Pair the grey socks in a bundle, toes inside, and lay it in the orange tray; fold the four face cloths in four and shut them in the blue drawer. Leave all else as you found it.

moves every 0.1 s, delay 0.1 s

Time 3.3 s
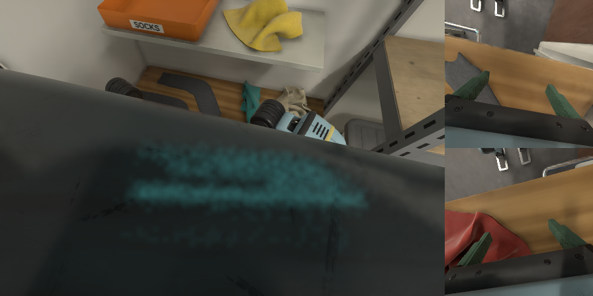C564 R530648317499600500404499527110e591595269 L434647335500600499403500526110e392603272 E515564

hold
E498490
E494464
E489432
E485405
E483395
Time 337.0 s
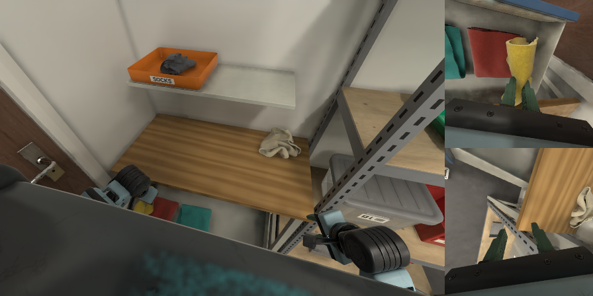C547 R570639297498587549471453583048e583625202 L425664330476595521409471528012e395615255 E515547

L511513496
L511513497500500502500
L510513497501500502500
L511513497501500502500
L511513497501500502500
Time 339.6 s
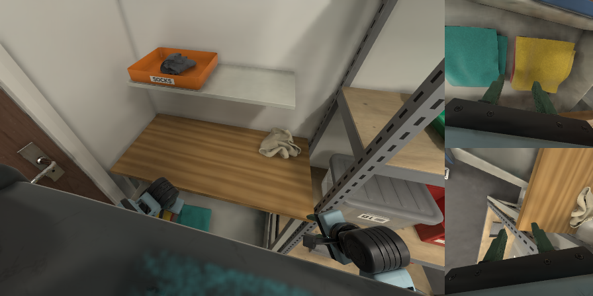C547 R570639297498587549471453583048e583625202 L448670324485597519406480528054e409622253 E515547

L501480499500499495500
L500481498500499496500
L500483498500499496500
L500485499500499497500
L501490499500500498500
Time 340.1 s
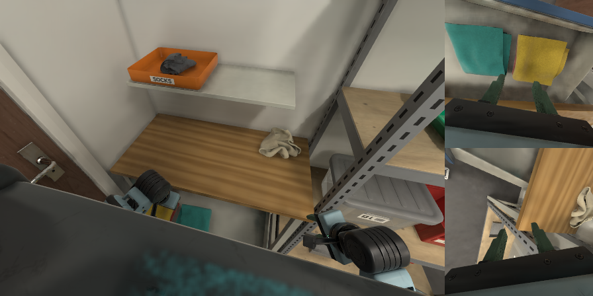C547 R570639297498587549471453583048e583625202 L448660324493598520404488526054e407621253 E515547

L500493499500500498500
hold
L500499500
hold
hold
B503500500
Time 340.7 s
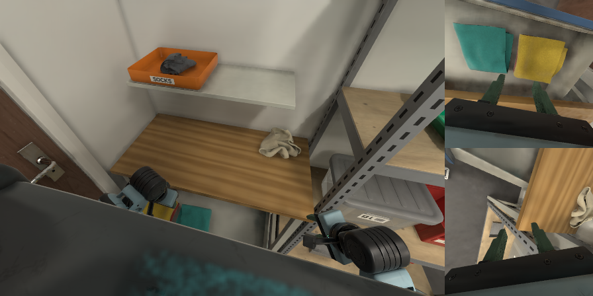C547 R570639297498587549471453583048e583625202 L448658323495598520404490526054e406621252 E515547

B512500500
B520500500
B520500500
hold
hold
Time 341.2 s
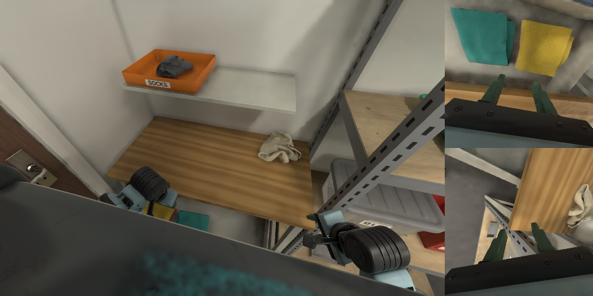C548 R570639296498588548471453584048e583625200 L448658323495598519404490526054e406621251 E515547

hold
hold
hold
hold
hold
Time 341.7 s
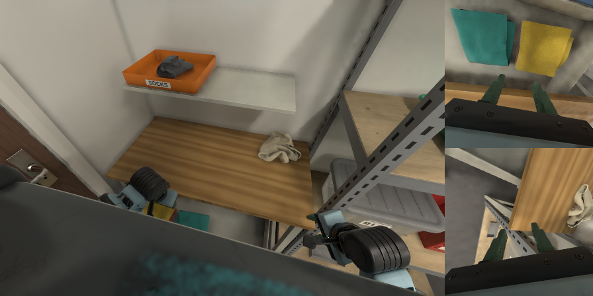C547 R570639297498587548471453583048e583625202 L448658323495598520404490526054e406621252 E515547

hold
hold
hold
Re504499500
Re518495501
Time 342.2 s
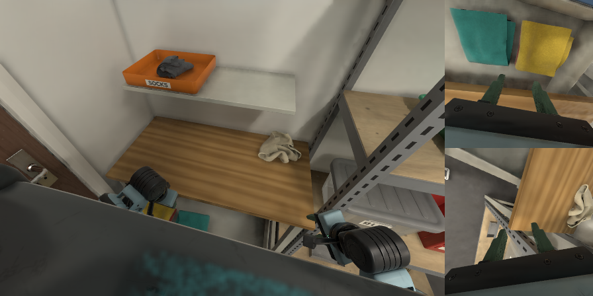C547 R570639297498587549471453583048e584625202 L448658323495598520404490526054e406621252 E515547

Re529491503
Re533488504
Re533486505
Re532485505
Re530485506
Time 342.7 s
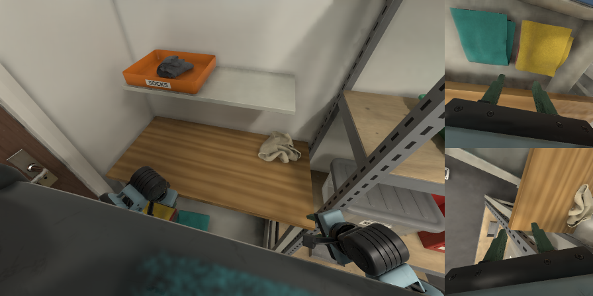C547 R570639297498587549471453583048e601619205 L448658324495598520404490526054e406621253 E515547

Re522488505
hold
R500500500
hold
hold
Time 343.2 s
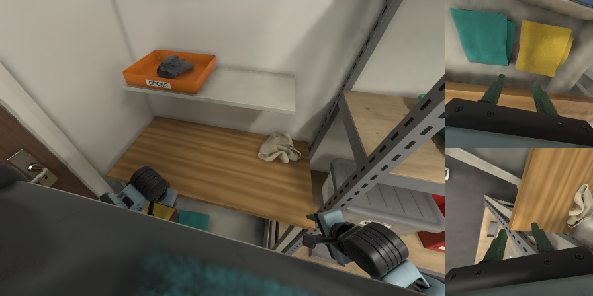C547 R570639297498587549471453583048e606616206 L448658324495598520404490526054e407621253 E515547

R498498506501502501478 L501498500500499499477
R495496512503504502500 L501495500501497498500
R491494520504506502500 L502492501501495496500
R489492526506508503500 L502490502502493495500
R488492532507510504500 L503489502502492494500
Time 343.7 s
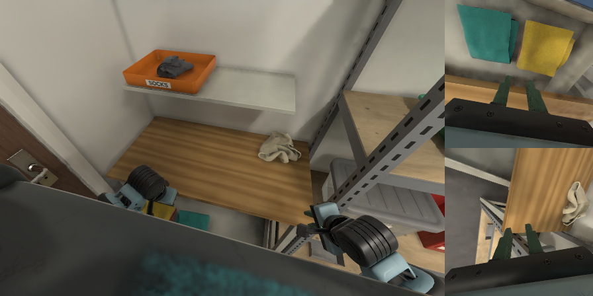C547 R567637305500584554480447583026e600619212 L449654324498598521402494519031e408621252 E515547

R487493534508511505500 L504488502502491494500
R488493535508511505500e477508523 L505489502502491494500
R490494536508511505500e478506523 L505489503502491494500
R491496536508510504500e478505522 L504490503502491494500
R491498535507508503500e481503520 L505489504502491493500
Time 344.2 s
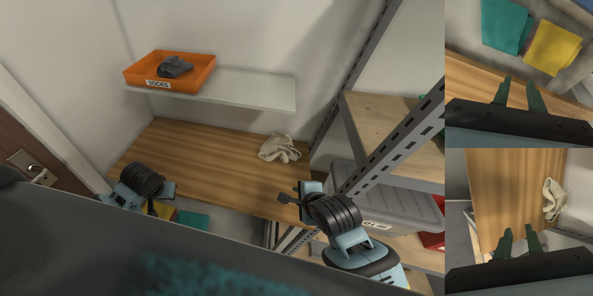C547 R561633325505576565502435576026e587624225 L451648325506596526400506502031e412623249 E515547

R493500535507503502500 L505491504502492493500
R494501535507499500500 L505491504502492493500
R494503535506498499500 L506491504501492494500
R494504536506498500500 L507491505501492494500
R495506536506498500500e495495519 L507492506502491493500
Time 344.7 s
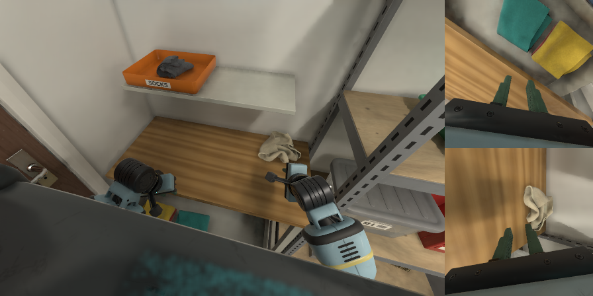C547 R557634345504568573504427568026e580622236 L454643327514594530403518486031e418625249 E515547

R496508536506498499500e496494519 L507492506502491493500
R498509536507498499500e495494519 L507492506502492493500
R498510535506498500500e494493518 L507493507502492493500
R499511531505498500500e495493517 L506495506501493494500
R500509526505499500500e495493515 L506495505501494495500
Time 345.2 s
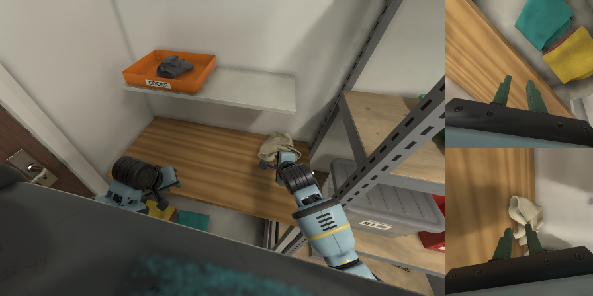C547 R555639364502559581502419559026e577619247 L458639331521591536409531472031e424627249 E515547

R501509519504499500500 L504497504501496497500
R501505512 L503497503501497498500
R501503505
hold
R500500500
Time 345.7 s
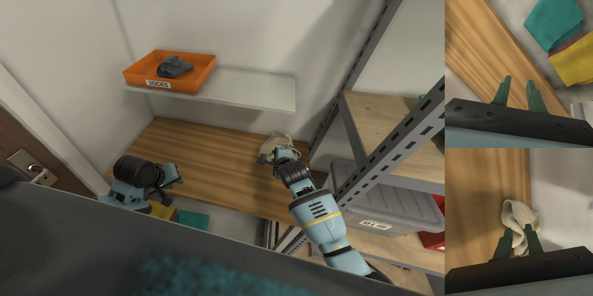C547 R555642370502556583501417556026e576617251 L460638332522590538412535468031e427627249 E515547

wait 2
L501501501500499498500
L506502502499497495500e500500501
L512502504497495490500e499500504
L517502506495493485500e500500505
L522502508493490480500e500499506
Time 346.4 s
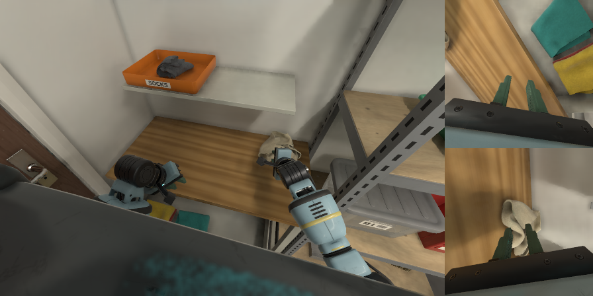C547 R555642370502556583501417556026e576617251 L464639334532588536421546460031e427627250 E515547

L526501509490487476500e500499506
R500501500 L528499510487485473500e500499507
L528495511484483470500e500499508
L527491512481482467500e500499508
L525487513478481466500e500499508
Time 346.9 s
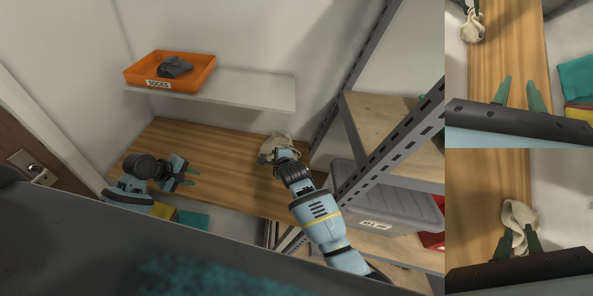C547 R555642370502556583501417556026e576617251 L480637340565570529468561427031e427627254 E515547

L521483514476481467500e500499508
L516482515476483468500e500499508
L511482516476485470500e500499507
L506482516478487473500e500499506
L503484514481489477500e500499505
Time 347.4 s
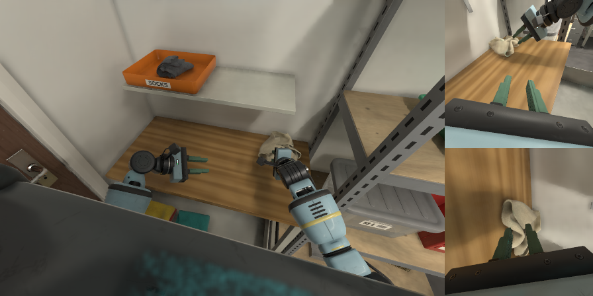C547 R555642370502556583501417556026e576617251 L487628349588537530522523405031e427626259 E515547

L502488511484492482500e500499503
L501491508489494488500e501500503
L500495505494497494500e501500501
L500499502498499497500
hold
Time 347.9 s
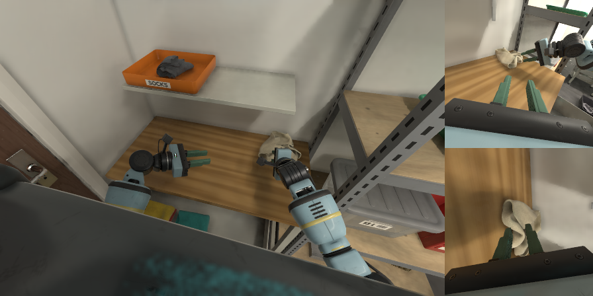C547 R555642370502556583501417556026e576617251 L488623353591524533534500406031e427626260 E515547

hold
hold
R500500503501499498510
R500500506501498497500
R499500509500497496500
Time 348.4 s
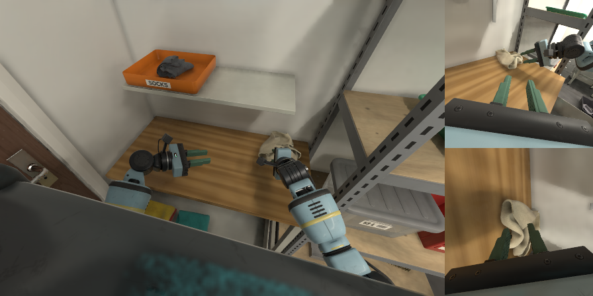C547 R555642372502556583499417556036e576616252 L488624353591524533534500406031e427626260 E515547

R498501512500496494500
R498503513500496492500
R500503513500496492500
R500504512500495492500
R500504512500495492500
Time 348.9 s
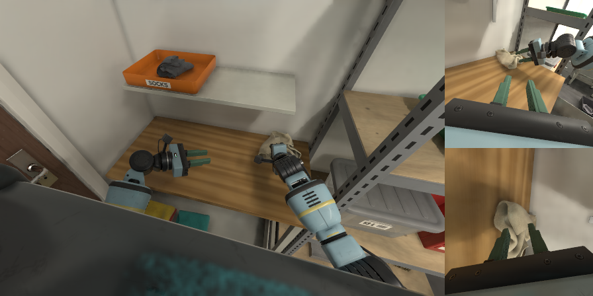C547 R555644378503555583483418555036e575612259 L488624352591524533534500406031e427626260 E515547

R501505511500495492500
R501506509501495492500
R502507508
R502509507500499499500
R502509506
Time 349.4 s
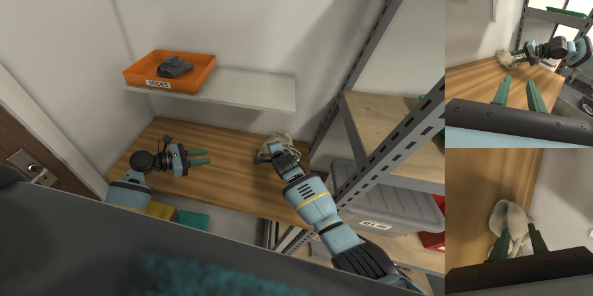C547 R555647384503554584471420553036e574609264 L488624352591524533534500406031e427626260 E515547

R502509504
R501507502
R501505502
hold
hold
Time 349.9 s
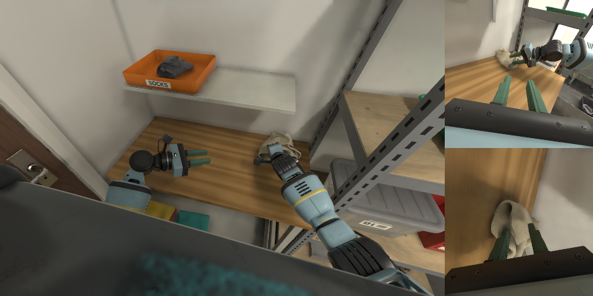C547 R556651385503554584471420553036e572607265 L488624352591524533534500406031e427626260 E515547

hold
R500501501
R500502502
R500502504
R501503505
R500503506
